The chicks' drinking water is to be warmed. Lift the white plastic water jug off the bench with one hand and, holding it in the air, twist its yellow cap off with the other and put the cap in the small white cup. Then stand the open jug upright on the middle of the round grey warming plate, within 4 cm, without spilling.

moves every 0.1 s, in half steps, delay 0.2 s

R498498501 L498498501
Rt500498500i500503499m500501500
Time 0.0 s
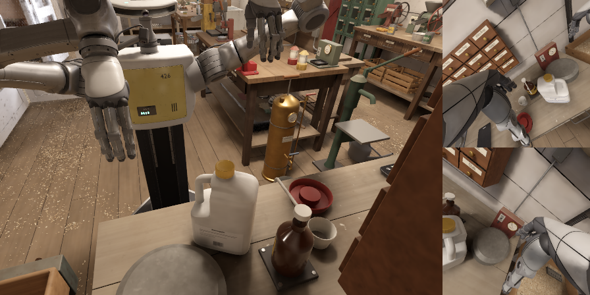C536 R452568354500600500531500405104t509490633i525612635m507613635r489613631e357541374 L522542418500600500469500595103t509510633i525388635m506387635r489387631e574529493

Rt499491496i500512494m500507496r500503498
Rt498481490i500521487m500513491r500512493
Rt498477486i500524482m500520485r500522486
Rt498481487i500519482m500520484r500522484 L497498503
Rt499488491i500511488m500513489r500518484
Rm500510491
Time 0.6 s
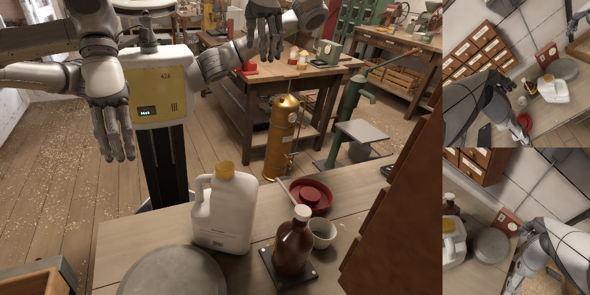C536 R452568354500600500531500405104t506469621i525635620m507630623r489630621e357541374 L522542418500600500469500595103t509510633i525388635m506387635r489387631e574529493

hold
Ri500499501m500501500r500499500
R501506504500502494500t500501500i500495505m500494506r500495505 L492504490t501496501i500504501m500504500r500504500
R504514509500504485500t501505503i500492508m500491509r500492508 L487514472t501493501i500507501m500507500r500507500
R507528512501508473500t501507506i500490509m500489509r500490510 L477526446t502490500i500510500m500510500r500510500
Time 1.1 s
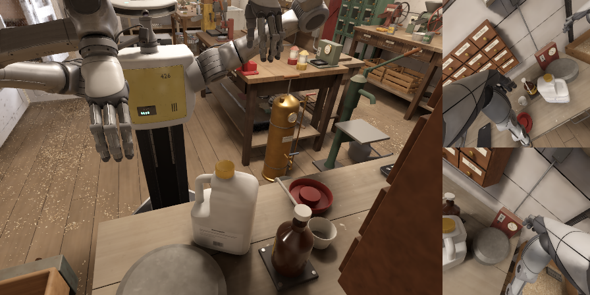C536 R452568354500600500531500405104t506462616i525642612m507642613r488643609e357541374 L522542418500600500469500595103t509510633i525388635m506387635r489387631e574529493

R511540513500512463500t501510509i500489509m500489509r500489509 L470534428t502490500i500510500m500511500r500510500
R512548516500514454500t501511507i500493505m500495504r500494504 L465540414t502490500i500510500m500511500r500511500
R513550520500514452500t500505504i500494505m500495504r500494504 L464542412t500495500i500502500m500502500r500506500
R515552523500514452500t500502501i500496503r500496503 L464544412t501480500i499510500m500506500r500505500e476494421
R517552523500514452500m500497502 L464544412t500499500i500500499m500502500r500501500
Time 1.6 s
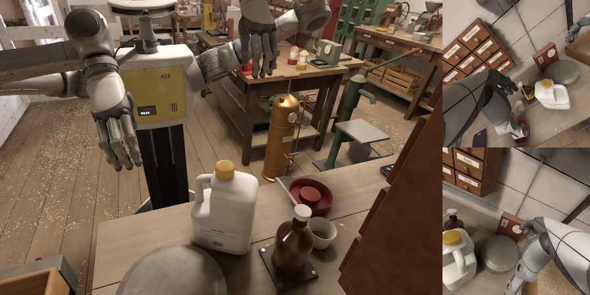C536 R457577358531595498520492402104t507474625i525628625m507628626r489629621e348554372 L516551400500600501469499595075t511495634i525403636m506403635r489403631e571527475

R515546521503512459500t500501499i500498501 L471538424t500501500i500499500m500501500r500502500
R512534516502508469500t500503500 L480528445i501498500m500501500
R513524514500506477500t500503501i500497501m500498500e526620482 L485522463
R518518519497504481500t499508503i500494502m500497501e572706480 L488520468
R513522514499506479500t500501500i500501500m500500501e618774507 L487522465
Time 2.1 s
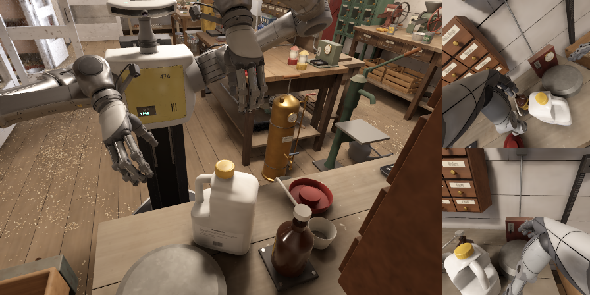C536 R462588362562579494505488401104t507478626i525624628m507624628r489625624e347578368 L508561380500600501469499595070t512491634i525405636m506405635r489406631e565527459

R509532506503510474500i500503499m500501500e652796558 L486530459
R508542508502512469500e644756597 L481538454
R511546513501514465500e596690611 L481540455
R515550521500516461500e541640610 L483536464
R520554524499516456500 L488530476
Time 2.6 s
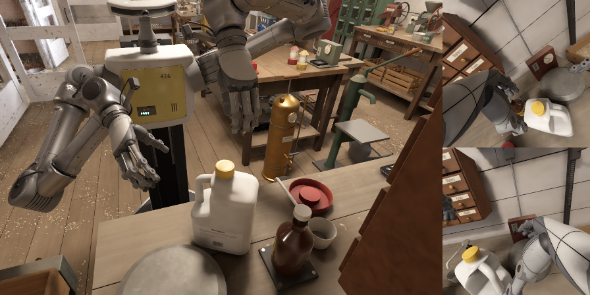C536 R466595364578562489495488401104t508479627i525624628m507624628r489625624e378642383 L504569368500600500469500595069t512491634i525406636m506406635r489406631e561529449

R525558523500514452500 L492516490
R525558523500514452500
R525556523500514454500e497586640 L499498502
R525550521499514458500e490560615
R520540518498510468500e480532573
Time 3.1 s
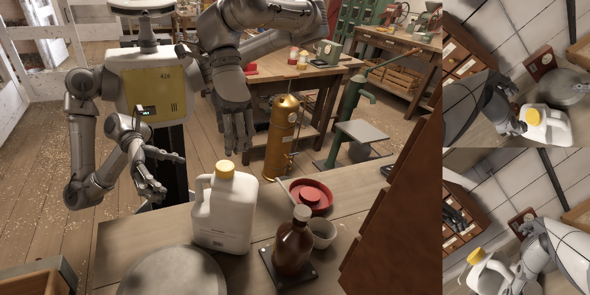C536 R472608369594526477477495403104t508479627i525624628m507624628r489625624e379670417 L502575364500600500469500595069t512491634i525406636m506406635r489406631e560531446

R513528514499504479500e480514536
R507516506499500487500e487506511
R501506502499500496500e494502500
hold
hold
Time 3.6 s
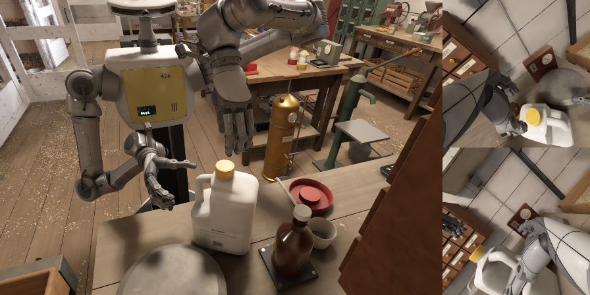C536 R476615372595505470470500404104t508479627i525624628m507624628r489625624e376674428 L503575364500600500469500595069t512491634i525406636m506406635r489406631e560531446

hold
hold
R498496501 L497496503
hold
hold
R500498500
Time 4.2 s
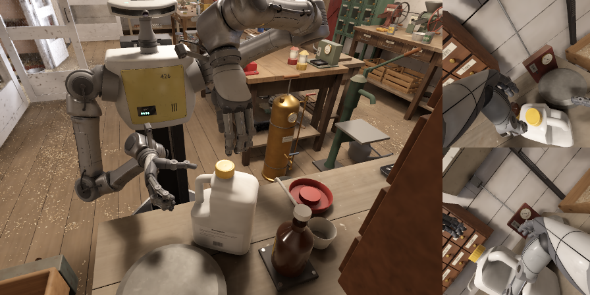C536 R475615372595505470470500404104t508479627i525624628m507624628r489625624e376674427 L502574364500600500469500595069t512491634i525406636m506406635r489406631e560531446

R516500496 L499496502
R536504491e518488472 L500496500
R557506487500498500500e523476446 L500496500
R572508480e528466429
R572508478e538470442
R565506480500498500500e544480468
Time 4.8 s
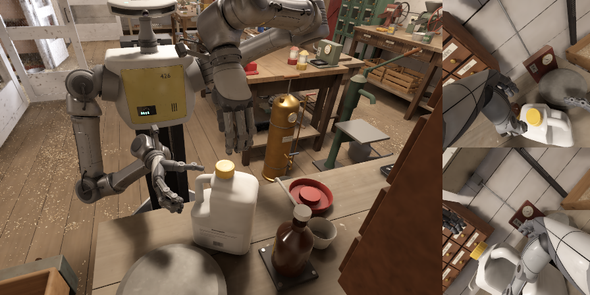C536 R485616369596505471471500404104t508479627i525624628m507624628r489625624e381670418 L503574364500600500469500595069t512491634i525406636m506406635r489406631e560531446

R551504487e539488486
R538502491e532492490
R529502491e525494492
R525502492e522494494
R513500497
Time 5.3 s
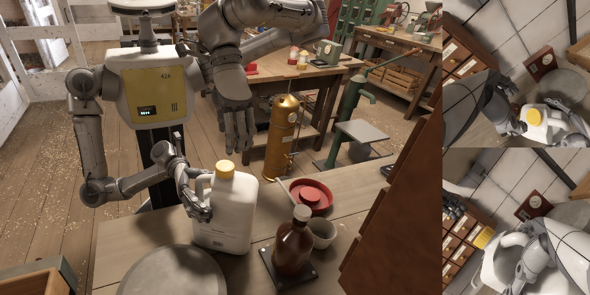C536 R500618365596505472472500404104t508479627i525624628m507624628r489625624e391667413 L503574364500600500469500595069t512491634i525406636m506406635r489406631e560531446

R502500499502500501500
R498500499
hold
Ri500498501m500499501r500499501
Ri500494503m500495503r500495503
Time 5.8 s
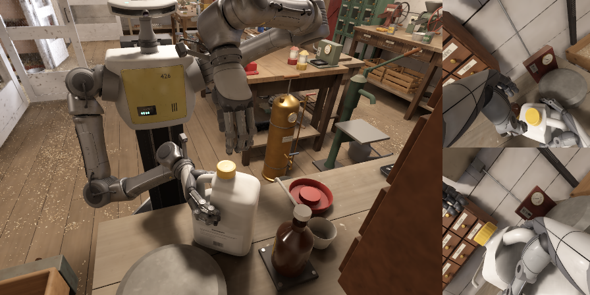C536 R503619364596506472472501404104t508479627i525624628m507624628r489625624e392666413 L503574364500600500469500595069t512491634i525406636m506406635r489406631e560531446

Ri500491505m500492505r500492505
Ri500490506m500490506r500490506
Ri500495503m500489504r500489504
Ri500502498m500489502r500489502
Rm500489500r500489501
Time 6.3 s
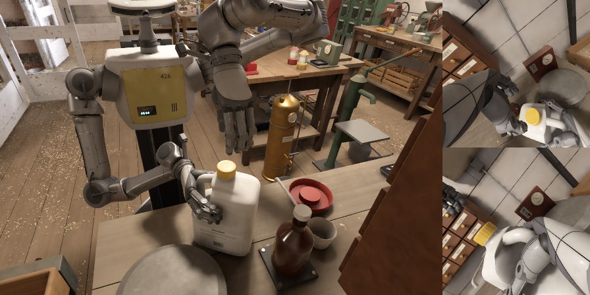C536 R503619364596506472472501404104t508479627i525619632m507616633r489617629e392666413 L503574364500600500469500595069t512491634i525406636m506406635r489406631e560531446

Rt500508503i500492503m500498501r500498501
Rt500525506i499481506m500493501r500495501
Rt500541507i499472507m500487501r500493501
Rt500543504i499470506m500482500r500491502
Rt499541504m500481500r500489502
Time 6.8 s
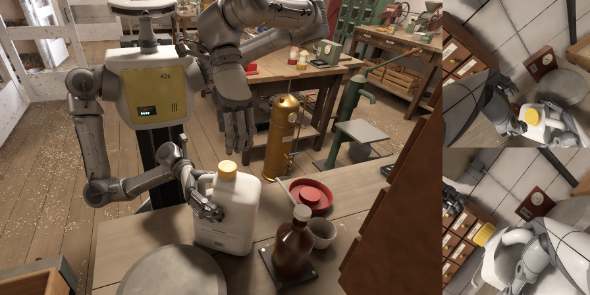C536 R503619364596506472472501404104t508484629i525617632m507612635r489612631e392666413 L503574364500600500469500595069t512491634i525406636m506406635r489406631e560531446

Rt499540503i498470506
Rt499539503i498469506
Rt499539503m499480500
Rt498538503i498470506
Rt498538503
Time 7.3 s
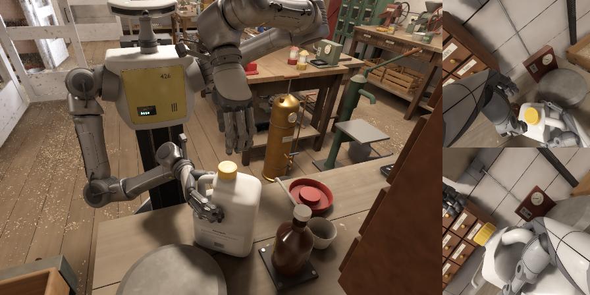C536 R503619364596505472472501404104t508486630i525617632m507612635r489613631e392666413 L503574364500600500469500595069t512491634i525406636m506406635r489406631e560531446

Rt498538503
Rt498538503
Rt498538503m500478501r501487503
Rt497538502r501491502
Rt497538502r501490502
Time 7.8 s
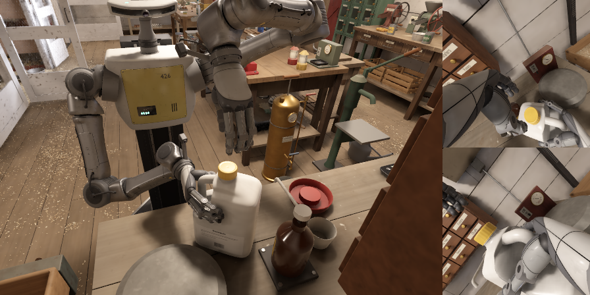C536 R503619364596505472472501404104t508485630i525619632m506614635r488614630e392666413 L503574364500600500469500595069t512491634i525406636m506406635r489406631e560531446

Rt497538502r500489502
R498494501t497537502i498467507
R499482502498500499500t496537502
R499466502t496536502
R497450503t496536502e515482475
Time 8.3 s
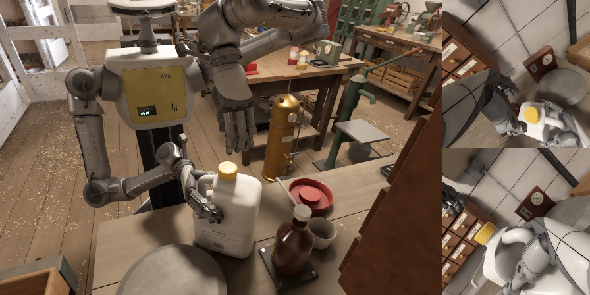C536 R503618364596506472472501404104t508486631i525620631m507615635r489615630e393666413 L503574364500600500469500595069t512491634i525406636m506406635r489406631e560531446

R497442503t496536502r501488503e519478470
R497448503t495535502i499466507e517480476
R497462503t495535502e513486483
R498478501t495535502r501487503e506494491
R498490501t494535502i498466507
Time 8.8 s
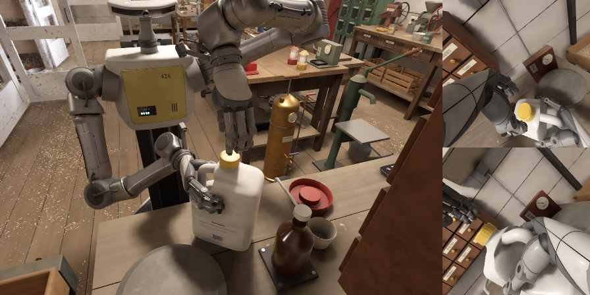C536 R503607364596505473472500404104t508486631i525620631m506615635r488615630e397662407 L503574364500600500469500595069t512491634i525406636m506406635r489406631e560531446

Rt494534502
Rt494534502
Rt494534501
Rt493534501m501476501
Rt493533501r501486503 L500506500501500498500
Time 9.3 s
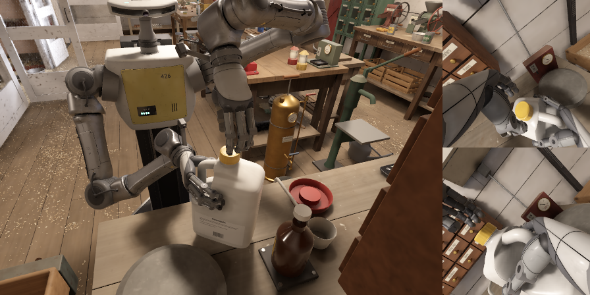C536 R503606364596505472472500404104t508486631i525619631m506615635r488615630e398662407 L503574364500600500469500595069t512491634i525406636m506406635r489406631e560531446

Rt493533501i498465507 L505518495
Rt493533501 L507528496
Rt493533501 L505532497
Rt493533501 L500530500
Rt493533501 L497528503500500500500
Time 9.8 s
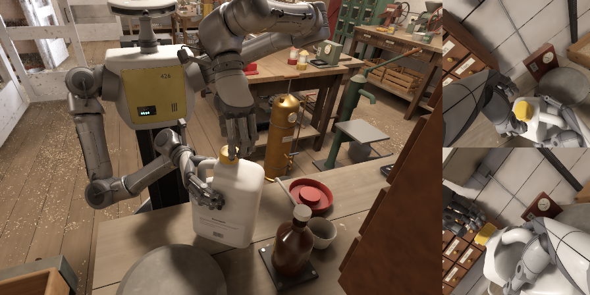C536 R503606364596505472472500404104t508486631i525619631m507615635r489615630e398662407 L505579362501600500469500595069t512491634i525406636m506406635r489406631e561533445

Rt493533501 L497520505
Rt493533501 L497508503
Rt493533501
Rt493533501
Rt493533501 Lt500498500i500502500m500504500r500504500
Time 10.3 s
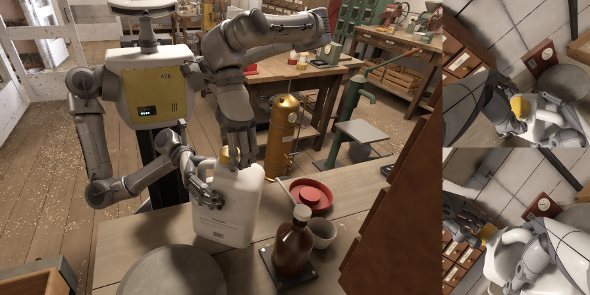C536 R503606364596505472472500404104t508486631i525619631m507615635r489615630e398662407 L505584362500600500469500595069t512491634i525406636m506406635r489406631e562535445

Rt493533501i498464507 Lt501495500i500506500m500507500r500507500
Rt493533501 Lt501492500i500509500m500510500r500510500
Rt493533501 Lt502490500i500510500m500510500r500510500
Rt493533501r501485503 Lt502490500i500511500m500511500r500511500
Rt493534501 Lt502490500i500511500m500511500r500511500
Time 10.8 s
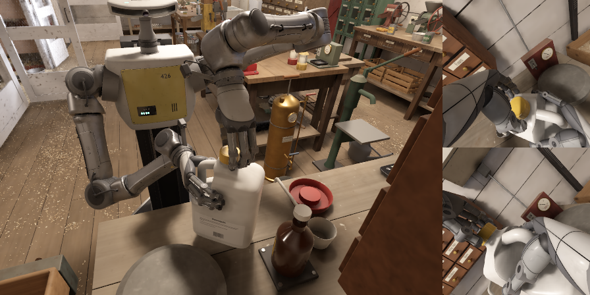C536 R503606364596505472472500404104t508486631i526619631m507615635r489615630e398662407 L505584362500600500469500595055t513485634i525413636m506415635r489415631e562535445

Rt493534501 Lt500503500i500511500m500511500r500511500
Rt493534501 Li500511500m500500499
Rt493534501 Lt502482497i499508498m500504498r500503500
Rt494534501 Lt504461490i498514495m500507497
Rt494534501i497464507 Lt505456486i497517493m500510497
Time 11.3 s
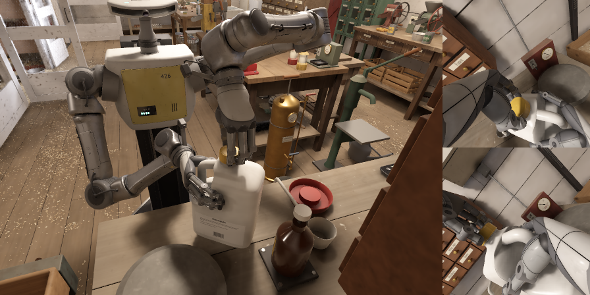C536 R503606364596505472472500404104t508486631i526619631m507615635r489615630e398662407 L505584362500600500469500595043t513485634i526427636m506425635r489430631e562535445

Rt494534501 Lt503466491i498516495m500510497
Rt494534501 Lt504464489i498520494m500512496
R497494503498500499500t494534501 Lt504460486i498523492m500514495
Rt494534501r502485503 Lt505456483i497525491m499515494
Rt494534501 Lt505456484m499515495
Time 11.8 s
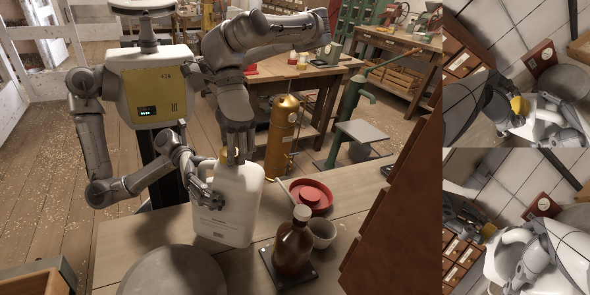C536 R503606363596505473472500404104t508486631i525620631m506615635r489615631e398662407 L505584363500600500469500595039t514479634i526424636m507424635r489430631e562535445

Rt493534501i498463507 Lt505456484
Rt493534501 L496498501500496500500t505456484
Rt493534501 L498498501500490500500t505456484
Rt493534501 L498496501498484499500t505456484
Rt493534501 L496496501498476499500t505456484
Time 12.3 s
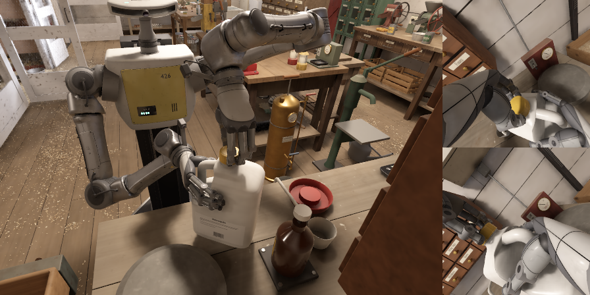C536 R503606363596505473473500404104t508486631i525619631m506615635r489615631e398662407 L505584362500600501468499595038t514479634i526425635m506424635r489430631e562535444

Rt493534501 L496496501500470500500t505456484
Rt493534501 L496498501500466500500t505456484
Rt493534501 L498498501498464499500t505456483e470482480
Rt493534501 L498496501498462499500t505456483
Rt493534501 L497496503500460500500t505456483i495523492m500516494
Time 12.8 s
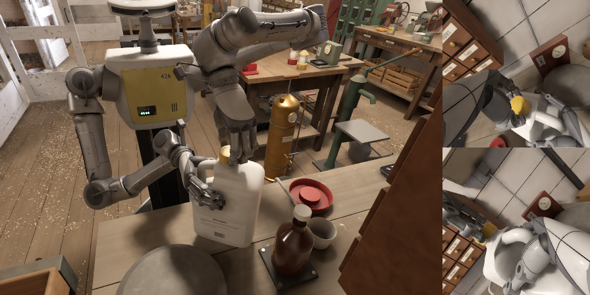C536 R503606363597505475474501403104t508486631i525619631m506615635r489615631e397661407 L505584363500600500448500585038t514480634i527425635m507424635r489430631e557531441

Rt494534501 L495496503501458498500t505457484
Rt494534501 L498496501501454498500t505458484m499518493
Rt494534501 L498496501500450500500t505458484
Rt494534501 L497496503500444500500t505458484
Rt494534501 L495496503501438498500t505458484e440472469
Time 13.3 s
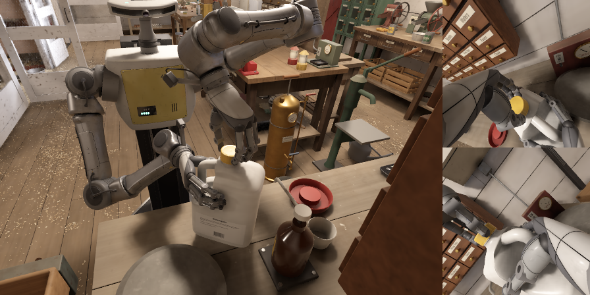C536 R503606364597505475475500403104t508486631i526619631m506615635r489615631e397661406 L505584363500600500422499563038t514478634i527426635m507422636r489430631e550528435

Rt494535501 L495498503501428498500t505458484e420452474
Rt494535501 L495496505501420498500t505458485i496524492e409446477
Rt494535501 L495496505501416498500t505458485e405454476
Rt494535501 L497496505501414498500t505458485e407468475
Rt494535501 L497496503499414498500t505458484
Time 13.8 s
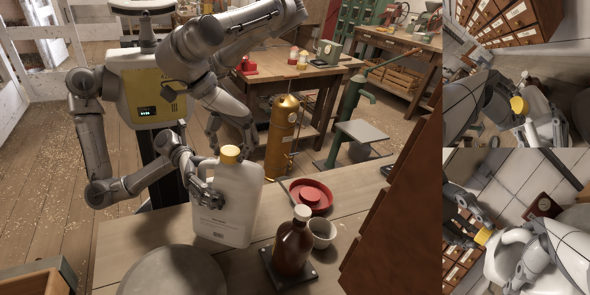C536 R503606364596505473473499404104t508486631i526619631m507615635r489615631e397662407 L505584363499600501400499504038t514478634i526425635m505422635r489430631e530517429

Rt494535501 L497496503498416499500t505458484e458524462
Rt494535501 L499498504500416500500t505458484m501519493
Rt494535501 L497498503500416500500t505458484e476534465
Rt494535501 L497498503500416500500t505458484e468518473
Rt494535501 L495498505500416500500t505458484e463508482
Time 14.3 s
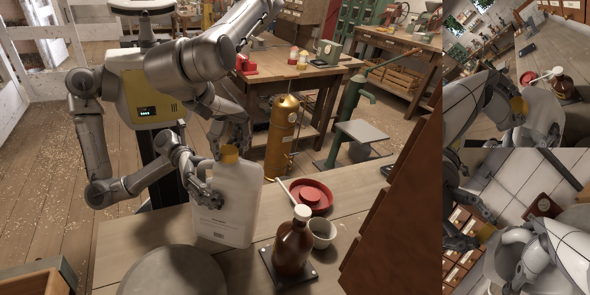C536 R503606363596504472472500404104t508486631i525619631m507615635r489615631e397662407 L505584363500600500422500437038t514478634i526425635m505422635r489430631e519519423

Rt494535501r501485503 L495496505499416502500t505458484e473508484
Rt494535501 L495496503499416502500t505459484e495516488
Rt494534501 L496498501498416501500t505459484e530528489
Rt494534501i498462507 L498498501498416499500t505459485e566542493
Rt494534501 L498498501499416502500t504459485e584546502
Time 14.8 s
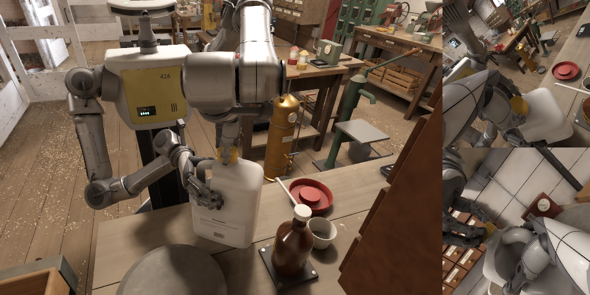C536 R503606363596504472472500404104t508486631i525620631m507615635r489615631e397662407 L504584363500600501498501400038t514478634i526425635m506422635r489430631e516522419

Rt494534501 L498496501499416502500t504459485i496525491e584538512
Rt494534501r501485503 L496496501498414501500t504459485e581526524
Rt494534501 L496496501498414501500t504459485
Rt494534501 L496496501498414501500t504459485e569502545
Rt494534501 L496494501498414501500t504459485
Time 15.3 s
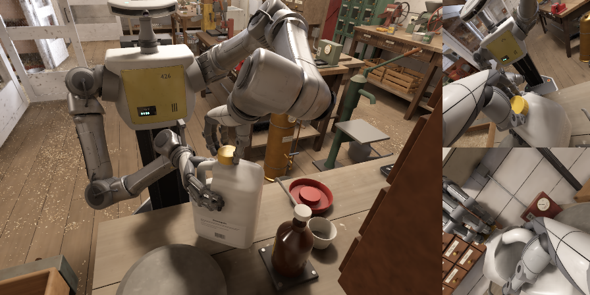C536 R503606363596504472472501404104t508486631i524620631m506615635r488615631e398662408 L504584363501600501569500428038t514477634i527425635m506422635r489430631e537528425

Rt494534501 L498494499496416501500t504459485e565496559
Rt494534501 L496494499496416501500t504459485
Rt494534501 L496494499496414501500t504459485
Rt493534501 L496494499496414499500t505458484e539482564
Rt493534501i499462507 L496494499496420499500t505458484
